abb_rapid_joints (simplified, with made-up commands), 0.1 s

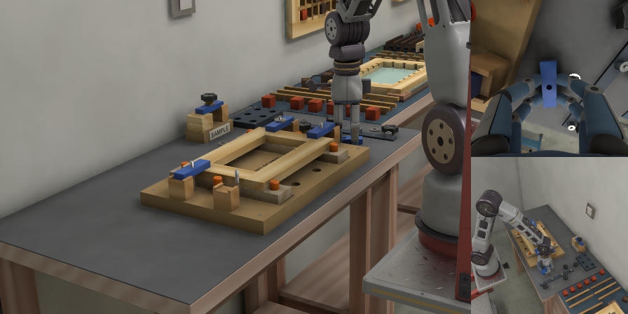R joints 33 16 126 0 38 29, 659 -228 -7, 0 0 -100, 46 -89 0, 19, tips 19 -18 146, 18 17 146, -18 17 146, -18 -17 146. Torso joints 324. Base. Camera -60 1215 531, 55 -77 -34, -82 -57 -5
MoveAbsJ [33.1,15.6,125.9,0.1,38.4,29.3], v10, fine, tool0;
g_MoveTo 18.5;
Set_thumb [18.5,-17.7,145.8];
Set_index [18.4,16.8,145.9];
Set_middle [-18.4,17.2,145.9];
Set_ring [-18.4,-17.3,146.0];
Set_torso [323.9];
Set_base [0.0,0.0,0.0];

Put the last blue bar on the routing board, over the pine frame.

MoveAbsJ [33.0,12.7,124.2,0.0,43.0,28.4], v150, fine, tool0;
g_MoveTo 3.7;
Set_thumb [18.5,-2.3,139.4];
Set_index [18.4,-4.9,136.5];
Set_middle [-18.4,-4.3,136.5];
Set_ring [-18.4,4.9,136.2];
Set_base [0.1,0.0,0.0];
